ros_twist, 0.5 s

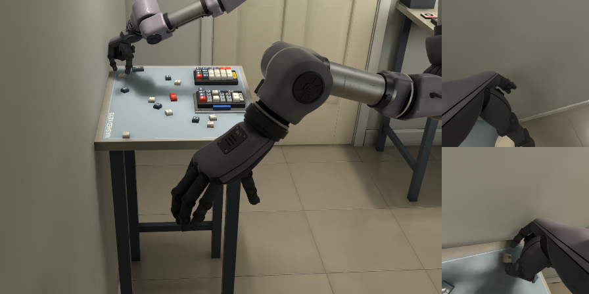R 439 -601 32, 0 0 -100, 51 -86 0, 18, tips 15 23 124, 23 70 126, 5 43 74, -11 40 66, -27 38 59. L 487 386 215, 0 0 -100, -100 0 0, 96, tips 15 12 123, 26 -105 124, 5 -106 125, -16 -106 122, -40 -102 103. Base. Camera 724 992 700, -32 -80 -51, -94 35 4

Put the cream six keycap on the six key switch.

right_twist: {linear: {x: 0.001, y: 0.001, z: -0.030}, angular: {x: 0.00, y: 0.00, z: 0.00}}
right_gripper: {position: 0.008}
right_thumb: {thumb_x: 0.001, thumb_y: 0.015, thumb_z: -0.001}
right_index: {index_x: -0.001, index_y: -0.017, index_z: -0.001}
right_middle: {middle_x: 0.000, middle_y: 0.000, middle_z: 0.000}
right_ring: {ring_x: 0.000, ring_y: 0.000, ring_z: 0.000}
right_little: {little_x: 0.000, little_y: 0.000, little_z: 0.000}
left_twist: {linear: {x: 0.000, y: 0.000, z: 0.000}, angular: {x: 0.00, y: 0.00, z: 0.00}}
left_gripper: {position: 0.096}
left_thumb: {thumb_x: 0.000, thumb_y: 0.000, thumb_z: 0.000}
left_index: {index_x: 0.000, index_y: 0.000, index_z: 0.000}
left_middle: {middle_x: 0.000, middle_y: 0.000, middle_z: 0.000}
left_ring: {ring_x: 0.000, ring_y: 0.000, ring_z: 0.000}
left_little: {little_x: 0.000, little_y: 0.000, little_z: 0.000}
cmd_vel: {linear: {x: 0.000, y: 0.000}, angular: {z: 0.000}}
